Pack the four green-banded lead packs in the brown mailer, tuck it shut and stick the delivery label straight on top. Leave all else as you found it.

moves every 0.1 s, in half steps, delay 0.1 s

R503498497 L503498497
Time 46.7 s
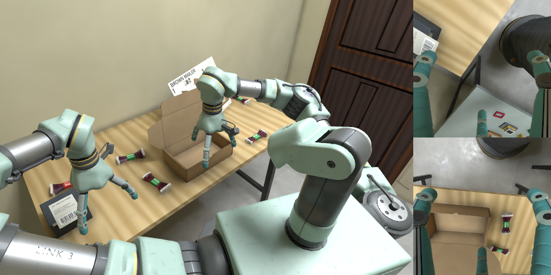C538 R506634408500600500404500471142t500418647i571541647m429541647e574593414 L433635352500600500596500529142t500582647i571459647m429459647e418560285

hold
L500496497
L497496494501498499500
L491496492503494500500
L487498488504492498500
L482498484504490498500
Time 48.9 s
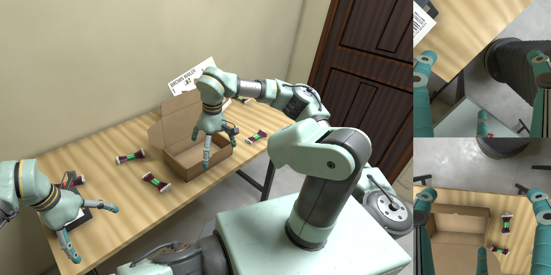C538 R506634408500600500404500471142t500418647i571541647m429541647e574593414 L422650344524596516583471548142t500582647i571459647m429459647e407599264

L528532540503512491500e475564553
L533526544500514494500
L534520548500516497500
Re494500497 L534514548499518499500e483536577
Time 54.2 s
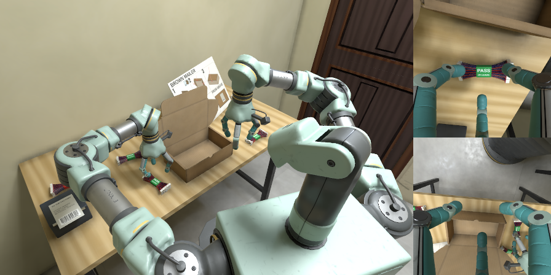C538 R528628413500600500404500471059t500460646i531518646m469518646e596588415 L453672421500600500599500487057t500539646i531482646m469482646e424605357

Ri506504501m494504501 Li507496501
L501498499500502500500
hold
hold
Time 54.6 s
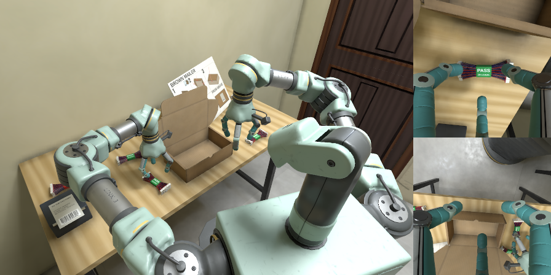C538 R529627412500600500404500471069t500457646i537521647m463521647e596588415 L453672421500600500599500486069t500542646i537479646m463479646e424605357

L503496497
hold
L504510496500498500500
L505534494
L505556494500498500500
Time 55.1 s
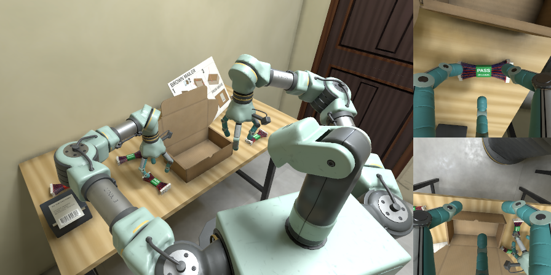C538 R529627412500600500404500471069t500457646i537521647m463521647e596588415 L453673421500600500599500486069t500543646i537479646m463478646e424605357

L505566494
L504562496
L503550497
L503534497
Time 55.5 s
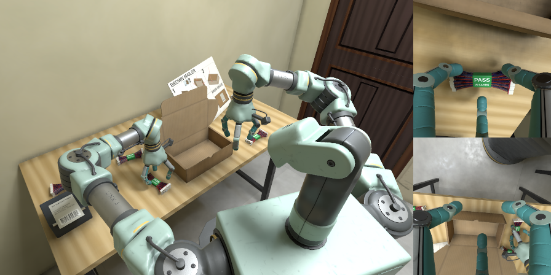C538 R529627412500600500404500471069t500457646i537521647m463521647e596588415 L454684420500600500599500487069t500543646i537479646m463478646e424613358

hold
hold
L501498499
hold
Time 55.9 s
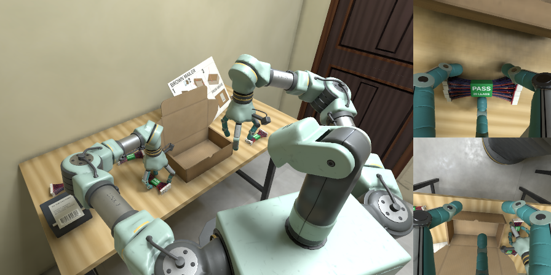C538 R529627412500600500404500471069t500457646i537521647m463521647e596588415 L454688420500600500599500487069t500543646i537479646m463478646e424614358

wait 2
Lt500496500i497502500m503502500
Lt500488500i490506500m510506500
hold
Lt500488500i490506500m510506500
Lt500488500i490506500m510506500
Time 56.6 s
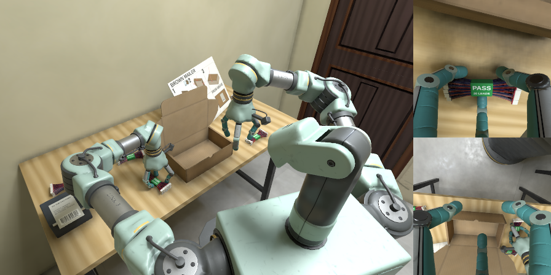C538 R529627412500600500404500471069t500457646i537521647m463521647e596588415 L454688420500600500599500487047t500530646i527484646m472484646e424614358

Lt500488500i490506500m510506500
Lt500498500i495502500m501500500
Lt500499498i497501498m504503498
Lt500497497i494502496m509505496
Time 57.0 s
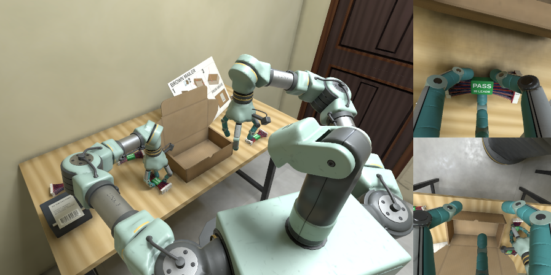C538 R529627412500600500404500471069t500457646i537521647m463521647e596588415 L454688420500600500599500487036t500524647i522489647m474485648e424614358

Lt500494497i492503496m512507495
L501492499
L503464497t500494498i491503497m512507495
L508432494499500499500
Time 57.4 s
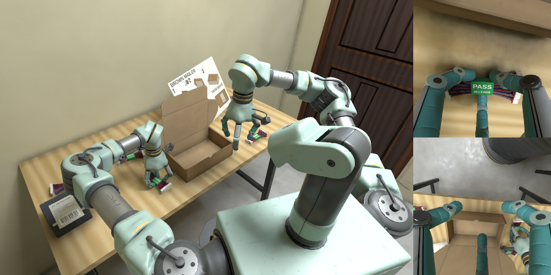C538 R529627412500600500404500471069t500457646i537521647m463521647e596588415 L454688420500600500599500487031t500522645i519491645m476486646e424614358

L528412485494502497500i493501498
L552410474491504495500i494500498m512507495
L580412471490506496500
L594414476490508496500
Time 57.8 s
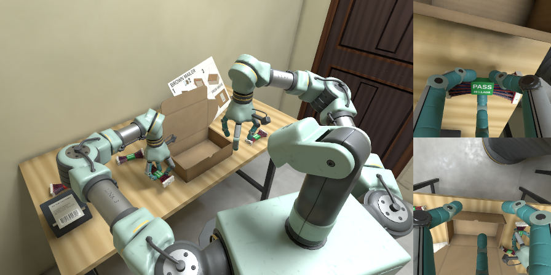C538 R529627412500600500404500471069t500457646i537521647m463521647e596588415 L461672417502600496599497485030t500521645i518492644m476486646e425605358

L595424498493512496500
L587438524496512496500m512508495
L580458564501514499500
L574474597504516501500
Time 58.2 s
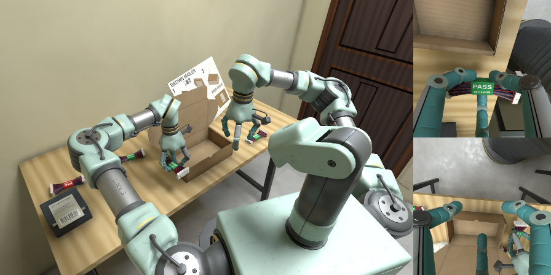C538 R529627412500600500404500471069t500457646i537521647m463521647e596588415 L474662418504600493598495480030t500521645i518492644m476486646e431599363

L572490625507516504500i494499498
L568502635510514504500
L561510625510512504500
L549514606510510504500
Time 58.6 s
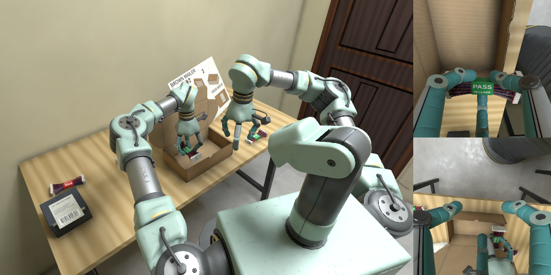C538 R529627413500600500404500471069t500457646i537521647m463521647e596588415 L486661440502600496596497471030t500521645i518492644m476486646e451598376

L535512577
L520506543
L506502517
hold
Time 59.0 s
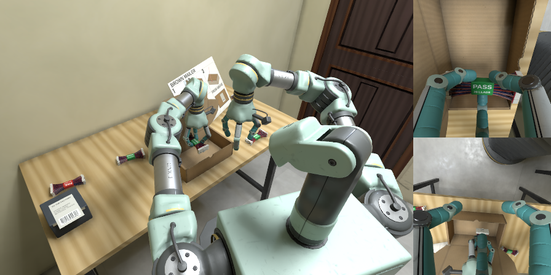C538 R529627413500600500404500471069t500457646i537521647m463521647e596588415 L492663453500600499595500468030t500521645i518492644m476486646e473602385

hold
L498498496503500500500
hold
hold
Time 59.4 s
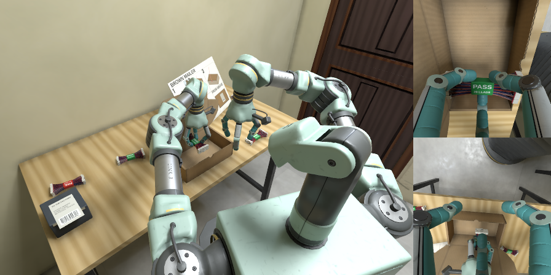C538 R529627412500600500404500471069t500457646i537521647m463521647e596588415 L492663453500600500595500467030t500521645i518492644m476486646e472602385

hold
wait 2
L498498493
L497498492i494498498m511508495
hold
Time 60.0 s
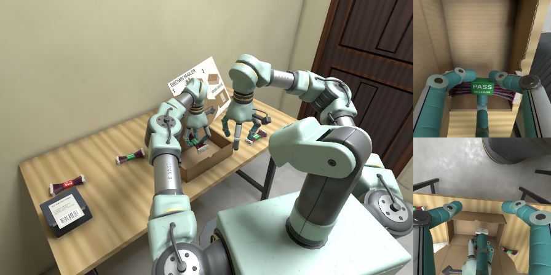C538 R529627413500600500404500471069t500457646i537521647m463521647e596588415 L492663453500600500595500467030t500521645i518492644m476486646e472602385

hold
L498496493
hold
hold
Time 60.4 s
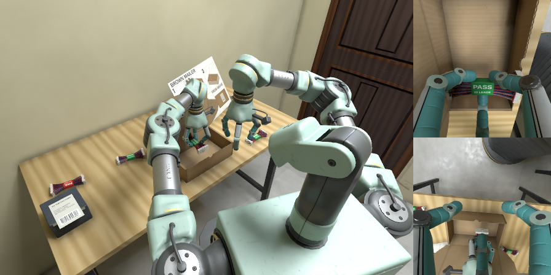C538 R529627413500600500404500471069t500457646i537521647m463521647e596588415 L492663453500600500595500467030t500521645i518491644m475487646e471602384

L497526497
L493556499
L492584500
L490590502
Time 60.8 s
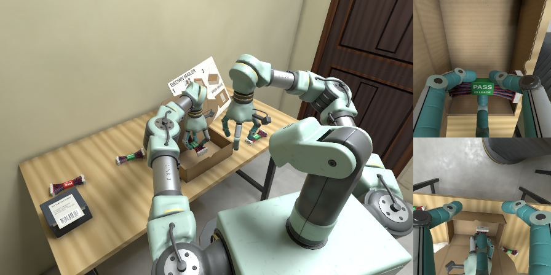C538 R529627412500600500404500471069t500457646i537521647m463521647e596588415 L491668453500600500595500467030t500521645i518491644m475487646e471604385

L490584502
L492574500
L494556500500502500500
L497538497i495499499
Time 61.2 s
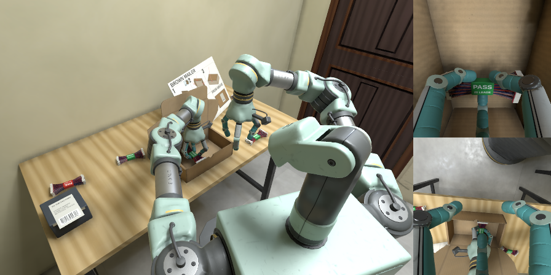C538 R529627413500600500404500471069t500457646i537521647m463521647e596588415 L489684454500600500594500467030t500521645i518491644m475487646e472616386

L498518496
L498506496
hold
hold
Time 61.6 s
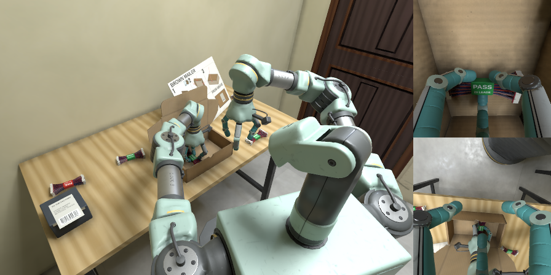C538 R529627412500600500404500471069t500457646i537521647m463521647e596588415 L489687455500600500594500467030t500521645i518491644m475487646e474618386

hold
Lt500497499i496499499m509505497
Lt500499500i499500500m503502499
Lt500501500i501500500m499500500
Lt500502500i502499500m498499500
Lt500504500i503498500m498499500
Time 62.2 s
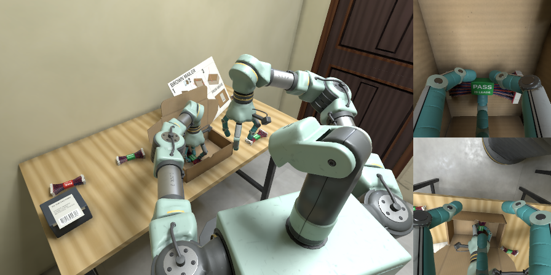C538 R529627413500600500404500471069t500457646i537521647m463521647e596588415 L489687455500600500594500467032t500521645i519492645m474486647e474618386

Lt500505500i504497500m497498500
Lt500511501i509493501m493496500
Li508493502m495497500
Lt500507501i507494502m499499500
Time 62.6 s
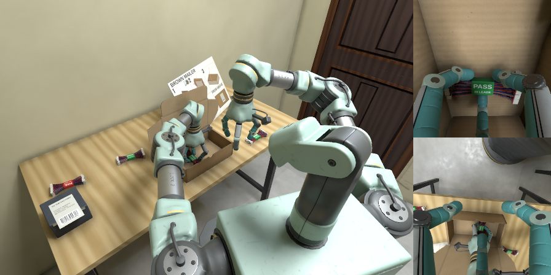C538 R529627412500600500404500471069t500457646i537521647m463521647e596588415 L489687455500600500594500467046t500530646i525487645m469483647e474618386

hold
R501498493 L501492493t500502501
R512498464 L504458490
R522498433 L508420488t500501500
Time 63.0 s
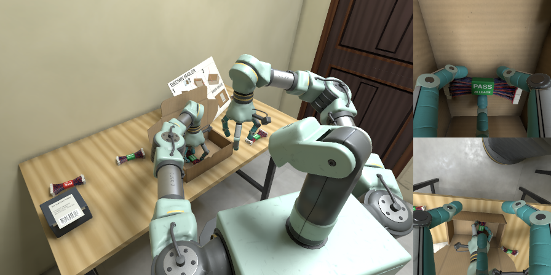C538 R529627412500600500404500471069t500457646i537521647m463521647e596588415 L489687455500600500594500467054t500534646i530483647m469483647e474617386

R530498410 L511384486
R530498410 L514374480
R522498436 L509388473497500500500
L500410465
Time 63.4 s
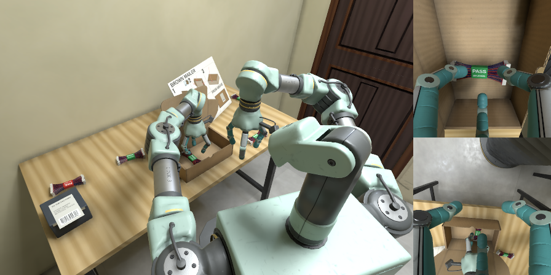C538 R534627398499600500404500471069t500457646i537521647m463521647e598590416 L491668453500600500594500467054t500535646i530483647m469483647e470603384

L488426440494500500500
L477426413494500500500e410450459
L469420386496500499500e388446444
L468416371496500499500
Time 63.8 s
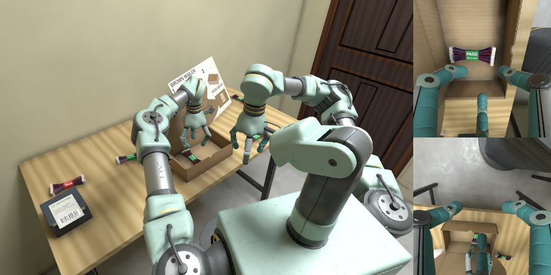C538 R535628397500600500404500471069t500457646i537521647m463521647e598590416 L489655442500600498594500467054t500535646i530483647m469483647e456594378

L467414365
L470414362499500499500
L470414362500500500500
L470418365503500500500
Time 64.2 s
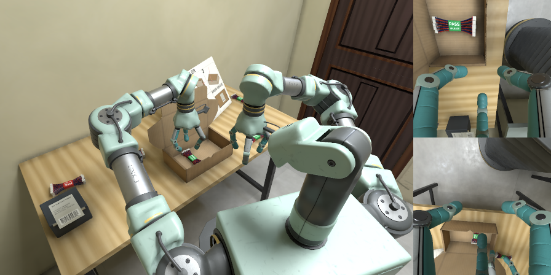C538 R534627396500600500404500471069t500457646i537521647m463521647e598590416 L484643423500600497594499466054t500535646i530483647m469483647e442586368

L472426378503500500500
L477440396503498500500
L485460431
L495480465500500500500
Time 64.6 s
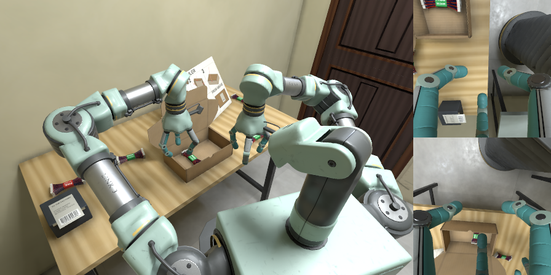C538 R534627396500600500404500471069t500457646i537521647m463521647e598590416 L479630402500600500594500467054t500535646i530483647m469483647e429578353

hold
hold
hold
hold
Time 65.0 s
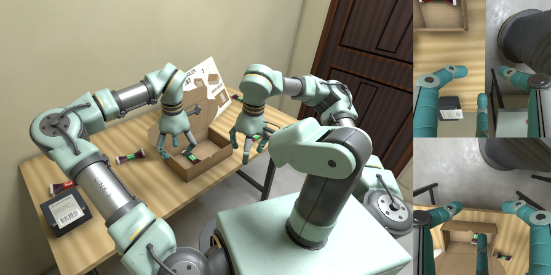C538 R534628396500600500404500471069t500457646i537521647m463521647e598590416 L478628398500600500594500467054t500535646i530483647m469483647e427577350

hold
hold
R501498496 L504496501
hold
R501498496
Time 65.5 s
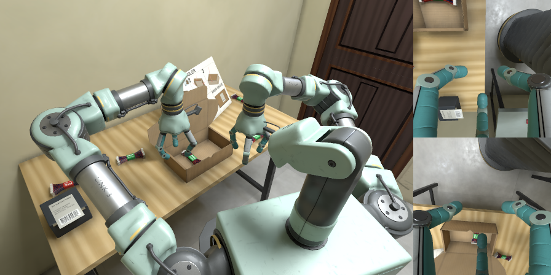C538 R534627396500600500404500471069t500457646i537521647m463521647e598590416 L478628398500600500594500467054t500535646i530483647m469483647e428577350

hold
hold
B503497504
B510490515
R501498501 B521480532
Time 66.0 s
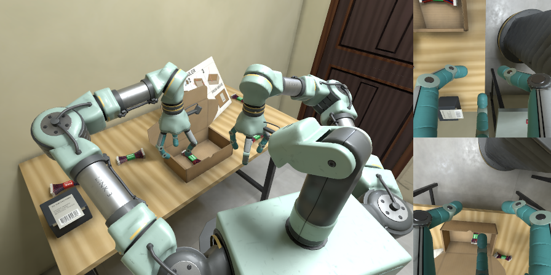C538 R534627396500600500404500470069t500457646i537521647m463521647e597591418 L478628398500600500595500467054t500535646i530483647m469483647e428577350

B532470547
B540463557
B543461562
L502498499 B543461562
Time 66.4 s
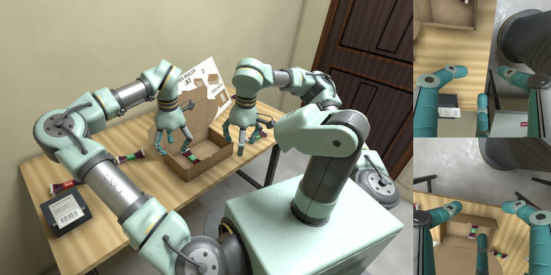C538 R529628412500600500410500457069t500457646i537521647m463521647e587591444 L474628405500600500598500481054t500535646i530483647m469483647e431577351

B539465557
B531472546
B521481531
B510491515
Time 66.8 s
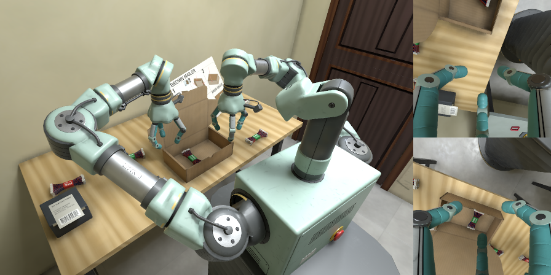C538 R520628427500600499417499444069t500457646i537521647m463521647e574590465 L467628412500600499600500496054t500535646i530483647m469483647e433577350

B505492511
B508483521
B516468538
B524457552
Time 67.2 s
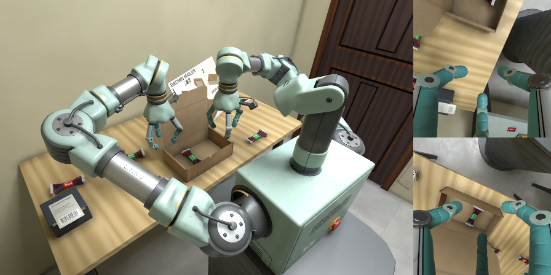C538 R518627427500600501421501439069t500457646i537521647m463521647e570590473 L465627410500600501600500502054t500535646i530483647m469483647e436577349

B528450560
B530448563
B528451561
B524458553
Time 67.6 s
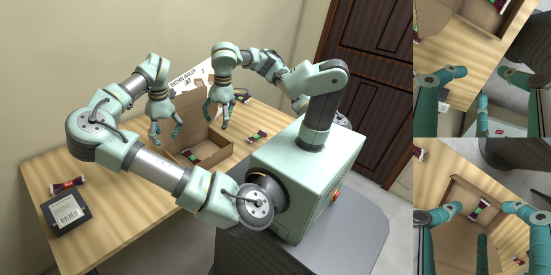C538 R514628443500600499430499428069t500457646i537521647m463521647e560591490 L465628417500600499599500517054t500535646i530483647m469483647e444577350

B518469540
B510482523
hold
hold
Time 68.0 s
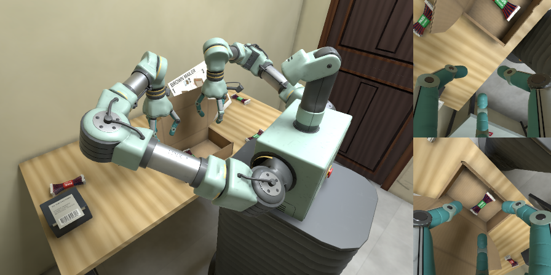C538 R509628451500600499440499420069t500457646i537521647m463521647e548590503 L463628419500600500596500529054t500535646i530483647m469483647e450577349

hold
hold
hold
hold
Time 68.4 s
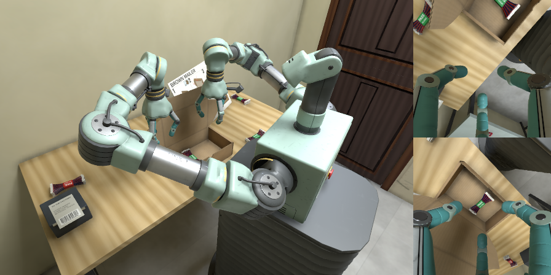C538 R509627449500600500440500420069t500457646i537521647m463521647e548590503 L463628417500600500596500529054t500535646i530483647m469483647e450577349

hold
hold
hold
hold
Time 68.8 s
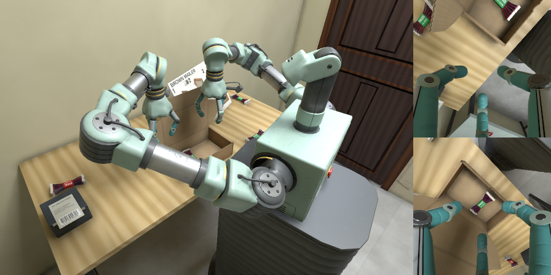C538 R509627450500600500440500420069t500457646i537521647m463521647e548590503 L463628418500600500596500529054t500535646i530483647m469483647e450577350

hold
hold
R533484500 L467516496500482498500t500507500i507496500m494496500
R567468498 L429536493500464498500t500508500
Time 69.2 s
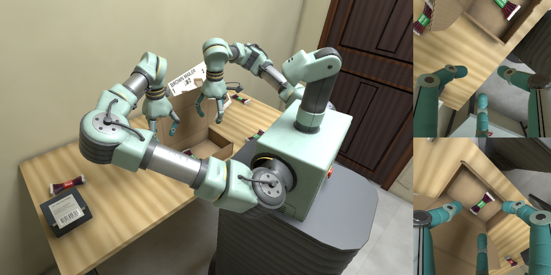C538 R510627449500600500440500420069t500457646i537521647m463521647e549590503 L462628418500600500595500531057t500537646i531482647m468482647e450577349

R601452497 L393558494499438496500
R618444498 L378570500497422496500i503498500
R628440498 L378576513497408496500
R628440500 L385578526495402497500
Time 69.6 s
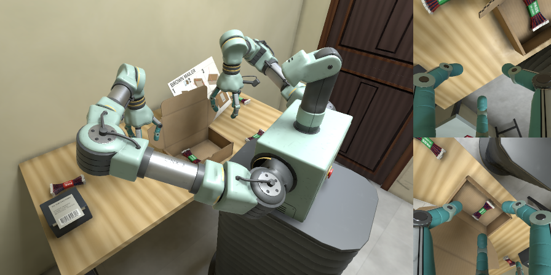C538 R528618449499600500440499420069t500457646i537521647m463521647e557586507 L442640418504600499575498567069t500543646i537479647m463479647e447586349

R618446500 L400576543496400499500
R598456500 L412576561496398501500
R565470498 L426578583497398505500
L439578599497400505500
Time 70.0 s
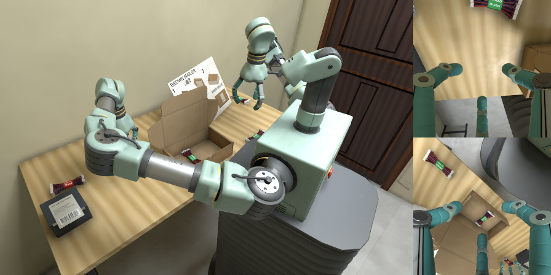C538 R545611449499600500440499420069t500457646i537521647m463521647e565582509 L426653428505600499524499597069t500543646i537479647m463479647e446596361

L455578610497406507500
L468574612497412507500
L484570599499422506500
L494564578501432508500
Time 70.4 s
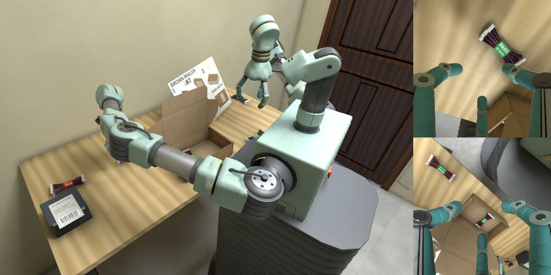C538 R546610449500600500440500420069t500457646i537521647m463521647e565581509 L418667446503600499471502596069t500543646i537479647m463479647e452606385

R504498497 L501546549501452506500
hold
L503506506
hold
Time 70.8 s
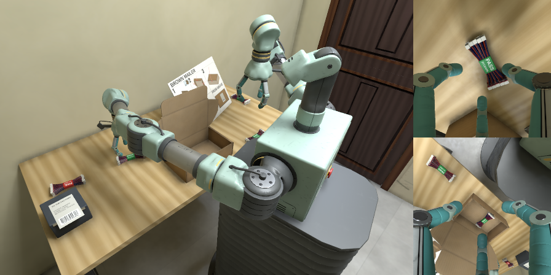C538 R546610450500600500440500420069t500457646i537521647m463521647e565581509 L418673452501600499451501587069t500543646i537479647m463479647e457611393

hold
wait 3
L505496495
hold
hold
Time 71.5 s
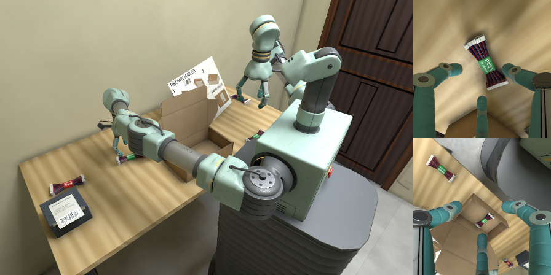C538 R546610449500600500440500420069t500457646i537521647m463521647e565581509 L418673453500600500452501588069t500543646i537479647m463479647e457611393

L503498495
L503498495
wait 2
L509522494500504502500
L513548493500508502500
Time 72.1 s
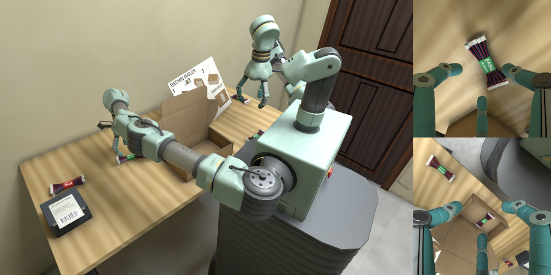C538 R546610449500600500440500420069t500457646i537521647m463521647e565581509 L418673452500600500452500588069t500543646i537479647m463479647e456611392

L513566493500508500500
L509566494
L506556497
L504544497
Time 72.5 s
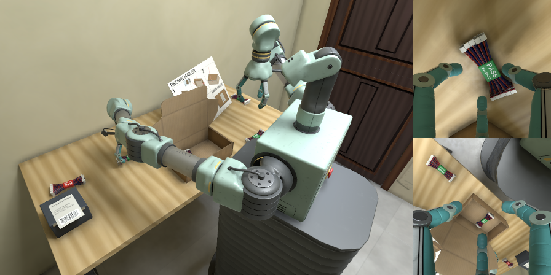C538 R546610449500600500440500420069t500457646i537521647m463521647e565581509 L419685452500600500455501589069t500543646i537479647m463479647e455618391

L504524497
hold
hold
hold
L503498495t500492500i493504500m507504500
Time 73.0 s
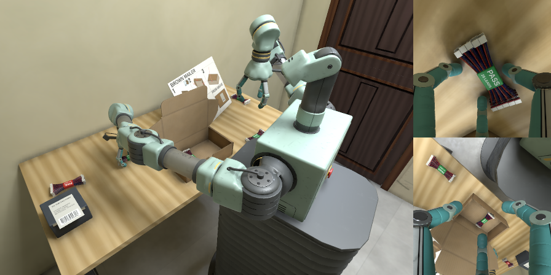C538 R546610449500600500440500420069t500457646i537521647m463521647e565581509 L419688452500600500455500589070t500543646i537479647m463479647e456620392

Lt500488500i490506500m510506500
Lt500488500i489506500m511506500
Lt500488500i489506500m511506500
Lt500488500i489506500m511506500
